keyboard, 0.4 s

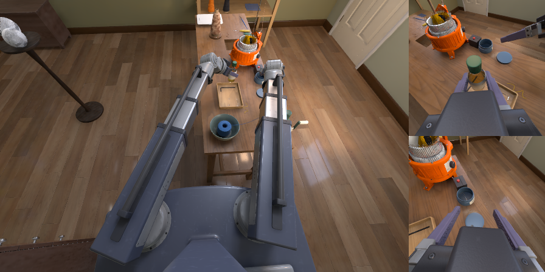R 358 613 720, 32 71 63, 89 -1 -45, 80. L 155 600 730, 57 65 50, 65 1 -76, 38. Camera 1511, 0 87 49, 100 0 0

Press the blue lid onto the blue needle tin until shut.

R> f40 L> a1 f40 w1 x10
